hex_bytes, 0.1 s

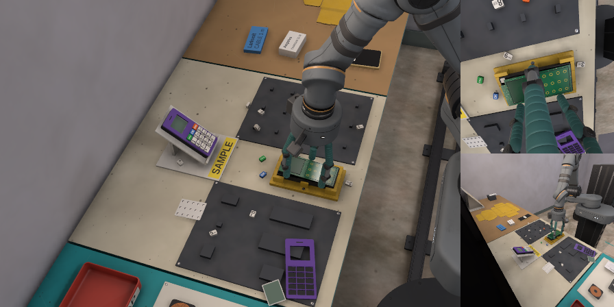R 103 1002 795, -7 100 1, 98 7 17, 77. Camera 1830, -5 76 65, 100 7 0

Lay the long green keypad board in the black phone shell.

8008078008008008006CE
